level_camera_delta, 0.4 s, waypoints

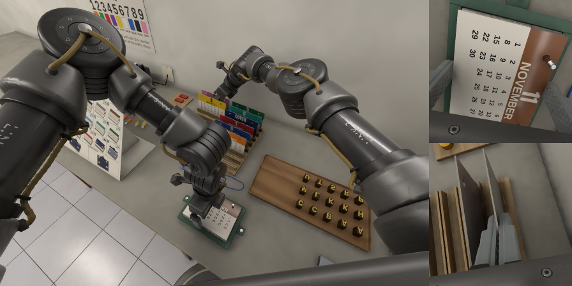R 7 491 684, -47 82 33, 55 -2 84, 1. L -18 544 203, 0 100 0, 50 0 87, 104. Base. Head -6 50. Camera 584, 0 76 65, 100 0 0

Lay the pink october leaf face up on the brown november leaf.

R500486500500500500499 L500505500500500500506 B500500500 E500500
